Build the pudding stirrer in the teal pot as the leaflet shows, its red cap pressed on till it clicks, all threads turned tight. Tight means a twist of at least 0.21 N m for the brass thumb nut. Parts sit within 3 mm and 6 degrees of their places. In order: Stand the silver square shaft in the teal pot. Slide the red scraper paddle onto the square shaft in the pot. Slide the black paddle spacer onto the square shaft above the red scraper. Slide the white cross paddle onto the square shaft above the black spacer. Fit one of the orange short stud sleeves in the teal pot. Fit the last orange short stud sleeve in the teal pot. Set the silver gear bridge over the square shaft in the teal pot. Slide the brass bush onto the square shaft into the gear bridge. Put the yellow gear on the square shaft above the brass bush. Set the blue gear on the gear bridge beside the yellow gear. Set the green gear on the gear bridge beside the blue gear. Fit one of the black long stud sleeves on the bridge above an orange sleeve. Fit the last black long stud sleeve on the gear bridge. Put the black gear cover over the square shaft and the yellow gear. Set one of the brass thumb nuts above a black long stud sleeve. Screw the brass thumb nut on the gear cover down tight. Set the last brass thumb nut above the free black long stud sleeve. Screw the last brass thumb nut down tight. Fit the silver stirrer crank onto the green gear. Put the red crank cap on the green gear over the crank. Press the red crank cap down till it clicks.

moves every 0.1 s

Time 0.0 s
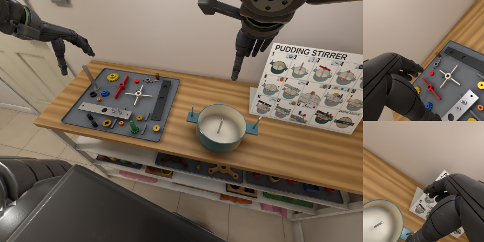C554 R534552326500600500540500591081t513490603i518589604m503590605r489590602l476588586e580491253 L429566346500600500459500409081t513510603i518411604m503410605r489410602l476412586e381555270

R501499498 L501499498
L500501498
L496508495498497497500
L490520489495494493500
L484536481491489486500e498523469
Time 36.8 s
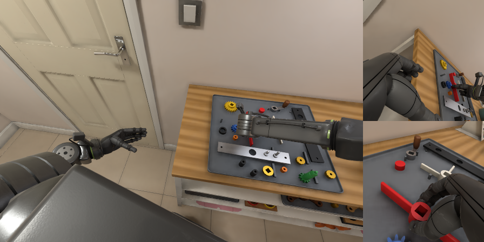C554 R574641342493591542599501515023t513522604i519556605m506557605r492534553l483533547e596560274 L467615312599503488490464407081t513510603i518411604m503410605r489410602l476412586e418607220

R500494499r500500498
R500483499r500500498l500500498
R497469498500499500500e505479499
R491456497500495500500i499487496r500500498l500500498e508470497
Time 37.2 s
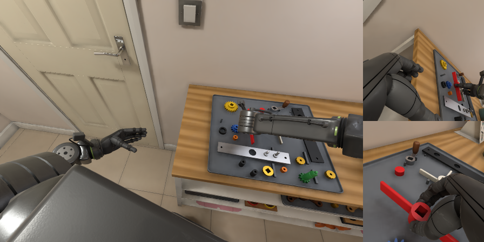C554 R573634342493591542599501515023t513521604i520556605m506557605r492534550l482533545e597558273 L467615312599503488490464407081t513510603i518411604m503410605r489410602l476412586e418607219

R483449494500490500500e509465495 Le500500501
R476449492500484500500m499486494r500501498l500501499e511466492
R472453491500480500500e510467491
R471456491500478500500e508469491
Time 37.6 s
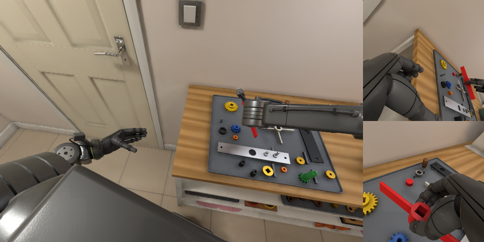C554 R565618339485590540594501533023t513521604i521556605m506557605r492535548l482534544e600546271 L467615312599503488490464407081t513510603i518411604m503410605r489410602l476412586e418607220

R471460492500478500500e508472490
R472463492500477500500r500501499l500501499e505474491
R473466492500477500500
R474468492500477500500
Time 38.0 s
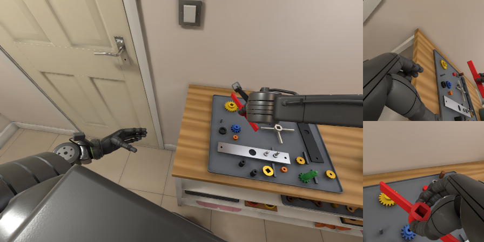C554 R555605337475591534582500558023t513521604i521556605m506557605r492536548l482535543e602536268 L467615312599503488490464407081t513510603i518411604m503410605r489410602l476412586e418607220

R475471492500478500500
R476475493500478501500
R476481493500478501500e504487492
R477487493500477500500e503491494
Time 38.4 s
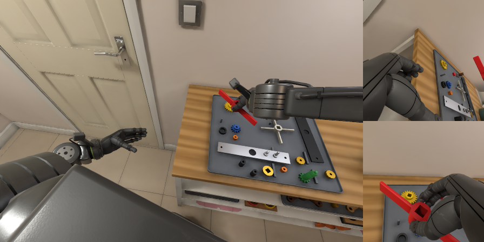C554 R546597334467591526564501577023t513521604i521556605m506557605r492536548l482535543e604531265 L467615312599503488490464407081t513510603i518411604m503410605r489410602l476412586e418607220

R477493493500477500500e502494496
R477497493500477500500e501497498
R477499493500478501500e500498499
R477499493501478501500
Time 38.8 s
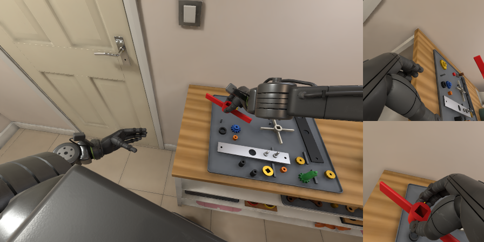C554 R537596332460591515538501593023t513521604i521556605m506557605r492536548l482535543e604529264 L467615312599503488490464407081t513510603i518411604m503410605r489410602l476412586e418607220

R477499494501478500500
R478499494501477500500
R482499495500481500500
R489499496
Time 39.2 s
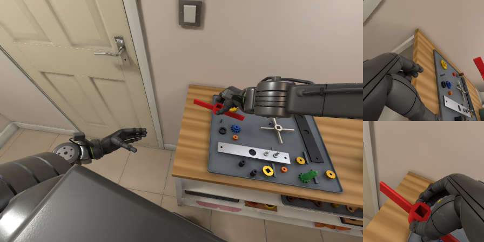C554 R531596330458591507517500599023t513521604i521556605m506557605r492536548l482535543e604529264 L467615312599503488490464407081t513510603i518411604m503410605r489410602l476412586e418607220

Rt504526490r500501499
hold
hold
R501499499
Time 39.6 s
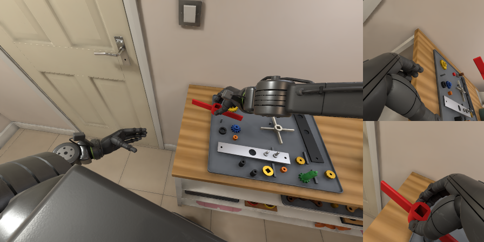C554 R530596330458591506515500599023t514521604i521556605m506557605r492537547l482535543e603528265 L467615312599503488490464407081t513510603i518411604m503410605r489410602l476412586e418607220

B500497501
B501492501
B501486502
B502480503
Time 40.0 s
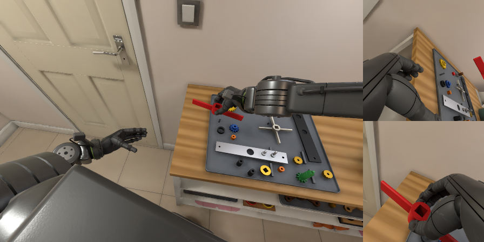C554 R531596330458591506515500599023t514521604i521556605m506557605r492537547l482535543e604528264 L467615311599503488490464407081t513510603i518411604m503410605r489410602l476412586e418607220

B502473505
Rt502526491 B503468506
B503463506
B504458507
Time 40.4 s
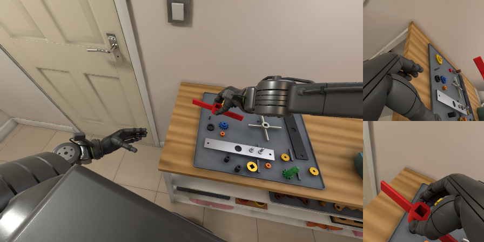C554 R530596330458591506515500599023t514521604i521556605m506557605r492537547l482535543e602528265 L467615312599503488490464407081t513510603i518411604m503410605r489410602l476412586e417607220

B505453508
B505448509
B505444509
B506440510
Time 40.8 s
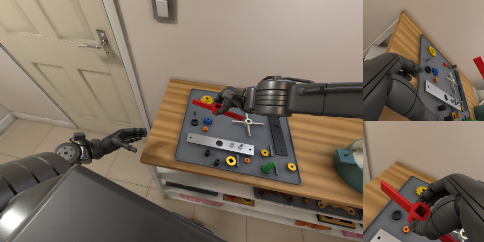C554 R530596330458591506515500599023t514521604i521556605m506557605r492537547l482535543e601528265 L467615312599503488490464407081t513510603i518411604m503410605r489410602l476412586e415607221

B506437511
B506433512
B507431512
B507429512
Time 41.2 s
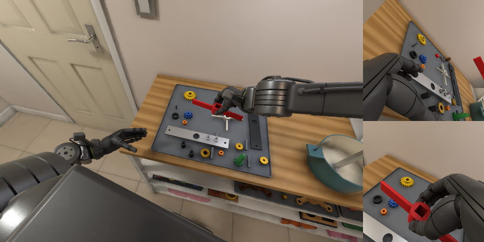C554 R530596330458591506515500599023t514521604i521556605m506557605r492537547l482535543e600528265 L467615312599503488490464407081t513510603i518411604m503410605r489410602l476412586e415607221

B507427512
B507425513
B508424513
B507424513
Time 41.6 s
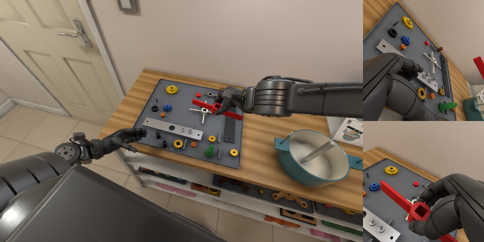C554 R530596330458591506515500599023t514521604i521556605m506557605r492537547l482535543e600528266 L467615312599503488490464407081t513510603i518411604m503410605r489410602l476412586e414607222

B507424513
Rt501526491 B507425513
B508426512
B507428512
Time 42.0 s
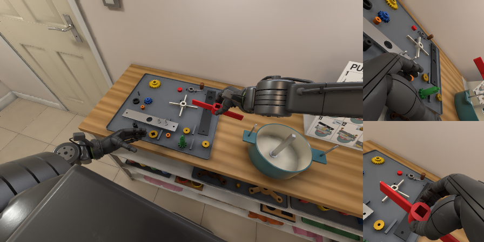C554 R530596330458591506515500599023t513521604i521556605m506557605r492537547l482535543e600528266 L467615312599503488490464407081t513510603i518411604m503410605r489410602l476412586e414607222

B507429512
B507432512
B506435511
B506438510
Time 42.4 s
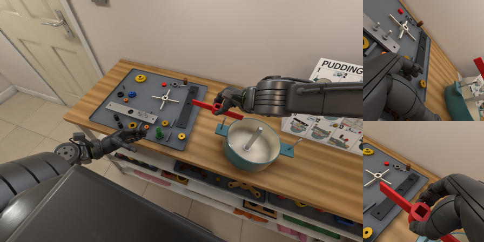C554 R530596330458591506515500599023t513521604i521556605m506557605r492537547l482535543e600528265 L466615312599503488490464407081t513510603i518411604m503410605r489410602l476412586e415607221

B505442510
B505446509
B505450509
B505455508
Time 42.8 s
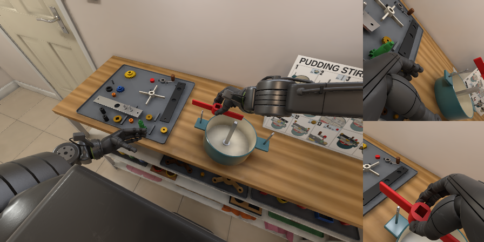C554 R530596330458591506515500599023t513521604i521556605m506557605r492537547l482535543e601528265 L466615312599503488490464407081t513510603i518411604m503410605r489410602l476412586e415607221

B504460507
B503465505
B502471505
B502477504
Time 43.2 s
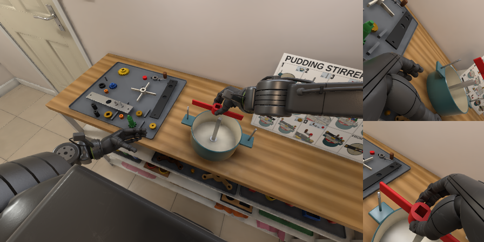C554 R530596330458590506515500599023t513521604i521556605m506557605r492537547l482535543e602528265 L466615312599503488490464407081t513510603i518411604m503410605r489410602l476412586e416607220

B501482503
B501488502
B501494501
hold
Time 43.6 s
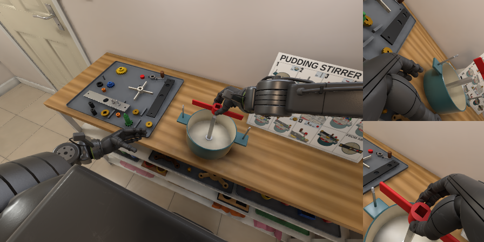C554 R530596330458590506515500599023t513521604i521556605m506557605r492537547l482535543e603528265 L466615312599503488490464407081t513510603i518411604m503410605r489410602l476412586e417607220

Rt503526491
hold
hold
hold
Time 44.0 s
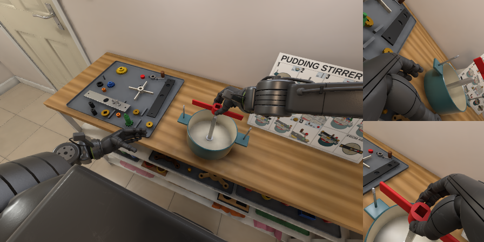C554 R530596330458591506515500599023t513521604i521556605m506557605r492537547l482535543e604528265 L467615312599503488490464407081t513510603i518411604m503410605r489410602l476412586e418607220

hold
hold
hold
R500505500500504499500
R501511500500507497500
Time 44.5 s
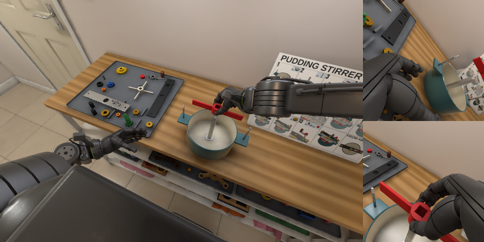C554 R530597330459591507517500598023t513521604i521556605m506557605r492537547l482535543e603529265 L467615312599503488490464407081t513510603i518411604m503410605r489410602l476412586e418607220

R501517500500508497500
R501519500500506498500
R501514499
hold
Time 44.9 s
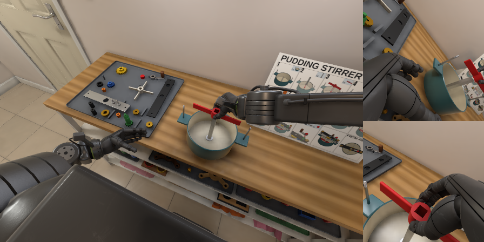C554 R531603330461592509524500597023t513521604i521556605m506557605r492537547l482535543e602534267 L467615312599503488490464407081t513510603i518411604m503410605r489410602l476412586e418607220

R501501498500500499500
R500500499
hold
Rt504526491
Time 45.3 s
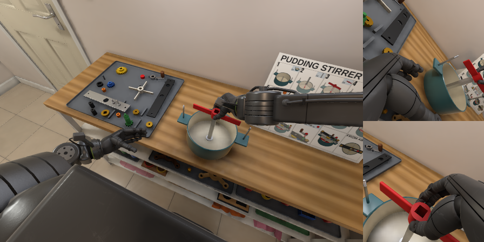C554 R531603331462592509524500597023t513521604i521556605m506557605r492537547l482535543e602534268 L467615312599503488490464407081t513510603i518411604m503410605r489410602l476412586e418607220

hold
hold
R501500498500499501500
R501502498
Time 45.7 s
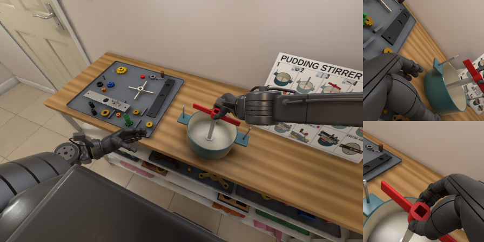C554 R531603330462592509523500597023t514521605i521556605m505556605r492537547l482535543e602534268 L467615312599503488490464407081t513510603i518411604m503410605r489410602l476412586e418607220

R501503498
R501504499
R500504499
R500504499
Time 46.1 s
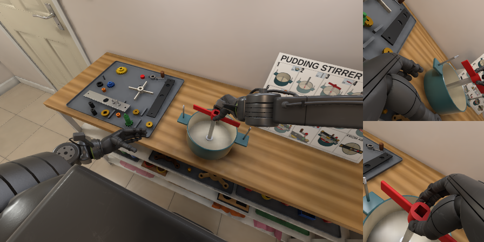C554 R531605330461592509523500597023t514521605i521556605m505556605r492537547l482535543e602535268 L467615312599503488490464407081t513510603i518411604m503410605r489410602l476412586e418607220

R500504499
R500504499
hold
hold
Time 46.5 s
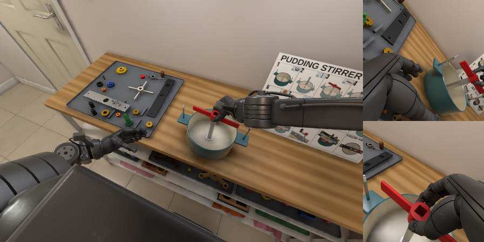C554 R531606330461592509523500597023t514521605i521556605m505556605r492537547l482535543e602536268 L467615312599503488490464407081t513510603i518411604m503410605r489410602l476412586e418607220

hold
Rt501526490m499487495
hold
R501500498499499500500
R501505499500495500500e501498499
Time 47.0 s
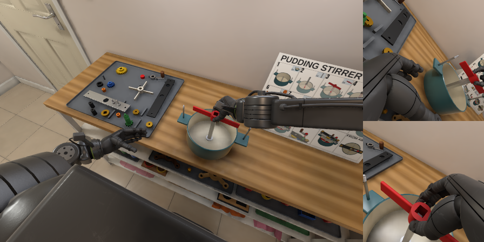C554 R531606330461592508522501598023t513521604i520556605m505557605r492537547l482535543e602536268 L467615312599503488490464407081t513510603i518411604m503410605r489410602l476412586e418607220

R501511499500491500500
R501520499500491500500
R500527499
R500532498
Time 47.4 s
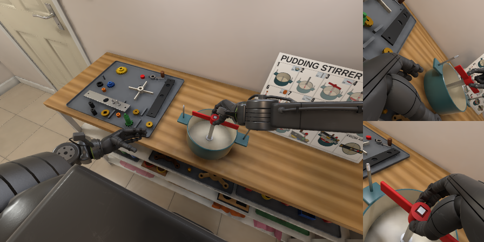C554 R531612330461592504514501599023t513521604i520556605m505557605r492537547l482535543e602539269 L467615312599503488490464407081t513510603i518411604m503410605r489410602l476412586e418607220

R500533499
R500533498e498526504
R501532499e497524504
R500532498e496526503
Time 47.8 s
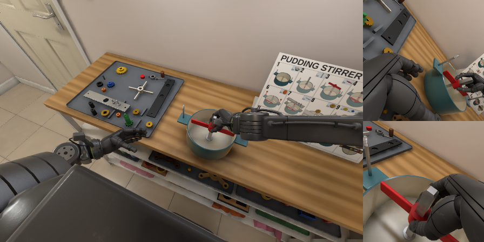C554 R531624330461592504513501599023t513521604i520556605m505557605r492537547l482535543e602548270 L467615312599503488490464407081t513510603i518411604m503410605r489410602l476412586e418607220

R501533499e496528502
R500533499e496528501
R501532498e495527501
R500523498
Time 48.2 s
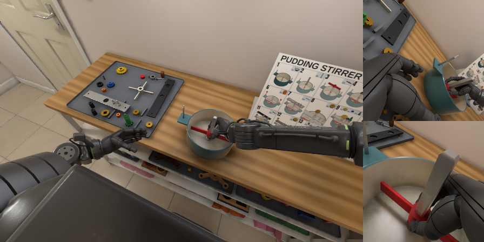C554 R531637330461592504513501599023t513521604i520556605m505557605r492537547l482535543e600559270 L467615312599503488490464407081t513510603i518411604m503410605r489410602l476412586e418607220

R500512499
R500504499
hold
hold
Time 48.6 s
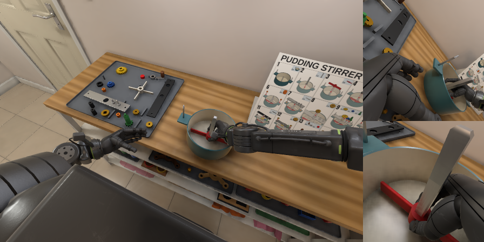C554 R531639330461592504513501599023t513521604i520556605m505557605r492537547l482535543e600560270 L467615312599503488490464407081t513510603i518411604m503410605r489410602l476412586e418607220

hold
R500499499500502499500
R500499499500503499500t502520494i498490497m500490496
Rt500507499i499497499m500496499
Rt500499500i500501500m500501500
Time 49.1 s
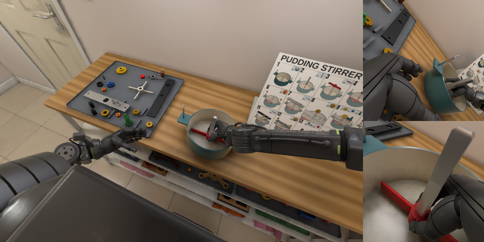C554 R531639330462592505516501599024t513520605i520556605m505557605r492537547l482535543e600561271 L467615312599503488490464407081t513510603i518411604m503410605r489410602l476412586e418607220

Rt500499500m500501500
Rt500499500i500502500m500502500
Rt500499500i500502500m500502500
Rt500495500i500505500m500505500r500499501l500500501
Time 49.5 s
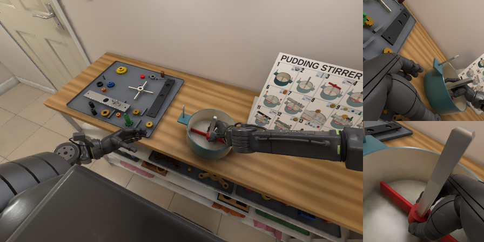C554 R531639330462592505516501599028t513518605i520558605m505559605r492537547l482535543e600561271 L467615312599503488490464407081t513510603i518411604m503410605r489410602l476412586e418607220

Rt500493500i500508500m500508500r500500503l501498502
Rm500506500r500499504l500499504
Rt500497500r500497504l500499503
Rr500498504
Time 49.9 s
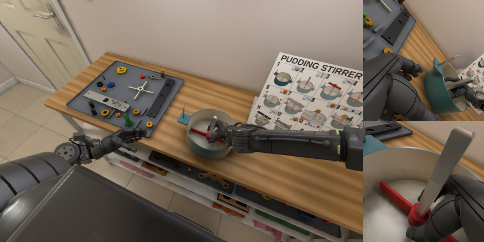C554 R531639330462592505516501599042t513512605i520566605m505567605r492535551l482533546e600561271 L467615312599503488490464407081t513510603i518411604m503410605r489410602l476412586e418607220

Rr500499504l500500501
R501497499l500500501
R501483499l500500501
R500467499l501500503
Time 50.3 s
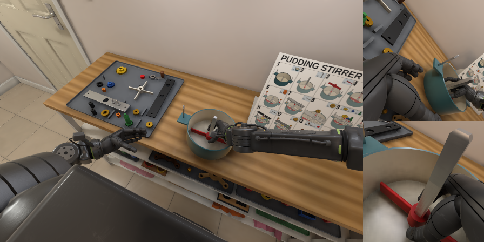C554 R531637330462592505516501599043t513511605i520566605m505567605r492534555l482533548e600560270 L467615312599503488490464407081t513510603i518411604m503410605r489410602l476412586e418607220

R500452499e506462499
R500443499e506453497
R500438499e503449496
R500436498e502449493
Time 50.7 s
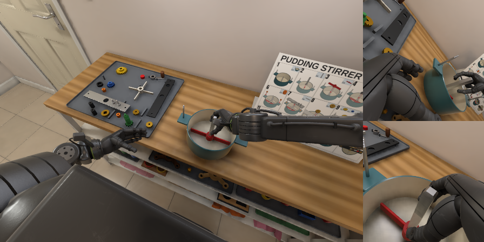C554 R531617330462592506516501599043t513511605i520566605m505567605r492534555l482533550e602541269 L467615312599503488490464407081t513510603i518411604m503410605r489410602l476412586e418607220

R500440498e501453491
R500447498e500458490
R500464499e499472493
Re499485496
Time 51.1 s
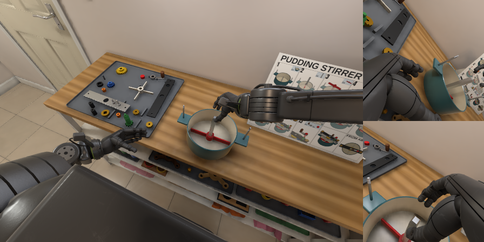C554 R531601330462592506516501599043t513511605i520566605m505567605r492534555l482533550e602531267 L467615312599503488490464407081t513510603i518411604m503410605r489410602l476412586e418607220

hold
R500499499
hold
hold
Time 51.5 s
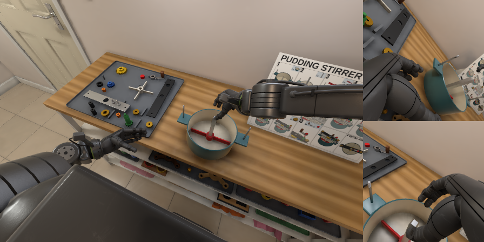C554 R531600330462592505516501599043t513511605i520566605m505567605r492534555l482533550e602530266 L467615312599503488490464407081t513510603i518411604m503410605r489410602l476412586e418607220

B501505502
B503513506
B506523510
R496500502500500500500 B508532514
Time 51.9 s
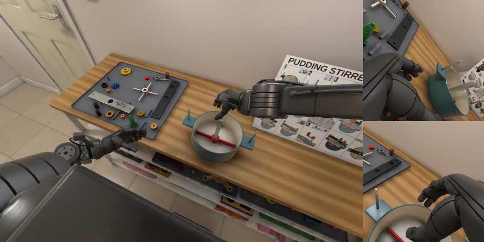C554 R530599331461592506516501599043t513511605i520566605m505567605r492534555l482533550e602530266 L466615312599504488490464407081t513510603i518411604m503410605r489410602l476412586e418607220

B510540517
R497500501 B511548521
B512554524
B513559526
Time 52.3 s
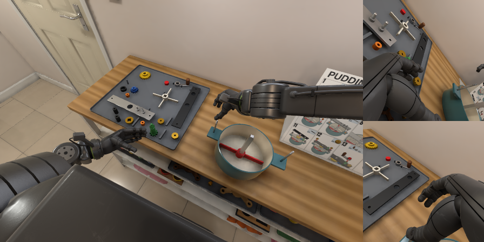C554 R531600330461592505516501599043t513511605i520566605m505567605r492534555l482533550e605530263 L466615312599503488490464407081t513510603i518411604m503410605r489410602l476412586e420607219

B514563528
B515565529
B515566529
B515566529
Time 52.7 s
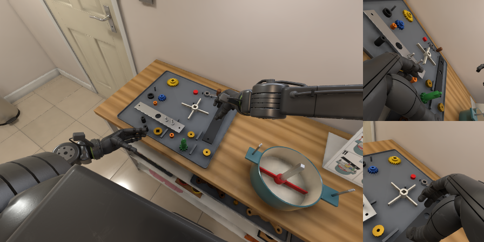C554 R531600330461592505516501599043t513511605i520566605m505567605r492534555l482533550e602530266 L467615311599503488490464407081t513510603i518411604m503410605r489410602l476412586e418607219

B514564528
B514560527
B513556524
B512550522
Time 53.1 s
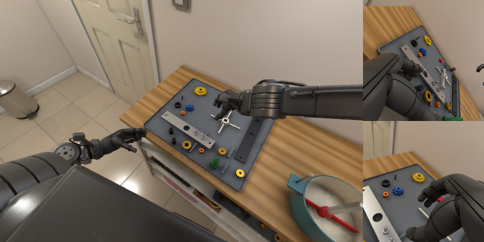C554 R531600330461592505516501599043t513511605i520566605m505567605r492534555l482533550e605530263 L467615311599503488490464407081t513510603i518411604m503410605r489410602l476412586e421607218

B510543519
B508535516
B506526511
R502499497 B504517507
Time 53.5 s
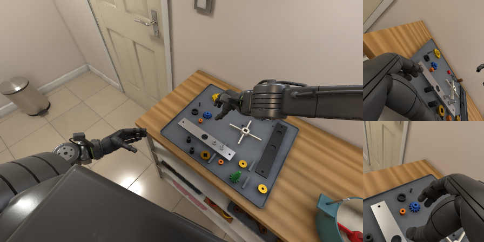C554 R531600330462592505516501599043t513511605i520566605m505567605r492534555l482533550e605530264 L467615311599503488490464407081t513510603i518411604m503410605r489410602l476412586e420607218

hold
hold
hold
hold
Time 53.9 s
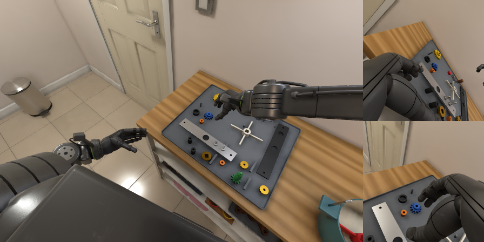C554 R531600330461592506516501599043t513511605i520566605m505567605r492534555l482533550e602530266 L467615312599503488490464407081t513510603i518411604m503410605r489410602l476412586e418607220

hold
hold
hold
hold
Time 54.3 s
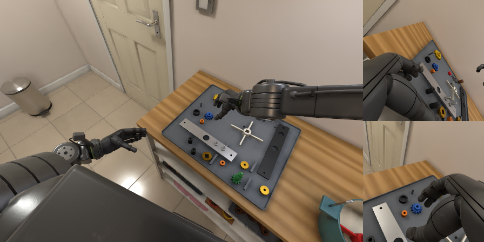C554 R531600330461592505516501599043t513511605i520566605m505567605r492534555l482533550e603530266 L467615312599503488490464407081t513510603i518411604m503410605r489410602l476412586e418607220

hold
Ri500501500
Rt500496500i498506501m500493498
Rt500488501i496514501m499480485
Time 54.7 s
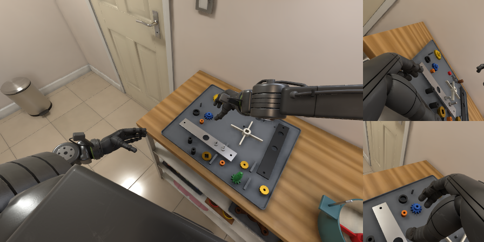C554 R531600330461592505516501599045t513509605i519571606m505562604r492534555l482533550e602530266 L467615312599503488490464407081t513510603i518411604m503410605r489410602l476412586e418607220

Rt500482499i495518499m500473469
Rt500483498i495515497m501481465
Rm501491477
Ri498504499
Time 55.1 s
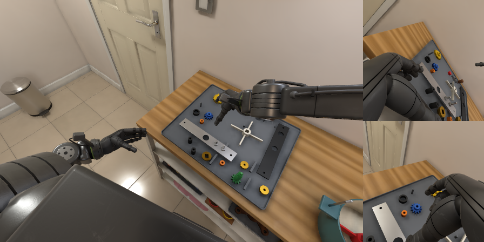C554 R531600330461592505516501599060t513490603i514588604m505537567r492534555l482533550e602530266 L467615312599503488490464407081t513510603i518411604m503410605r489410602l476412586e418607220

Rm500499494
hold
hold
R496499510500497501500t500504501i499495501
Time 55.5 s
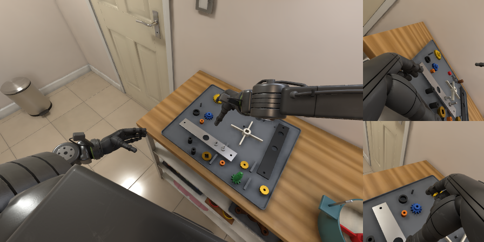C554 R531600330461592505516501599061t513490603i513589604m505537562r492534555l482533550e602530266 L467615312599503488490464407081t513510603i518411604m503410605r489410602l476412586e418607220

R492500522500493501500t500510501i499490501
R488505536501490502500t500513501i500489501
R485511544501489502500t500513500i500487500
R484524545501490502500t500511500i500494500
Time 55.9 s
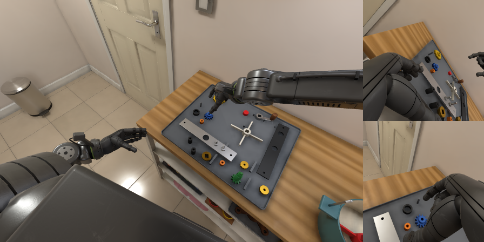C554 R526602343459591501504501600038t513505605i512574605m505537562r492534555l482533550e596531272 L467615312599503488490464407081t513510603i518411604m503410605r489410602l476412586e418607220

R485536542502491502500t500505500i500494500e475542525
R487545537502492502500t500504500i500496500e477554522
R489550534501493502500t500511499i501487499m500500498r500500499l500500499e475556519
R490551533501494502500t500501500i500498500m500500501r500500501l500499500
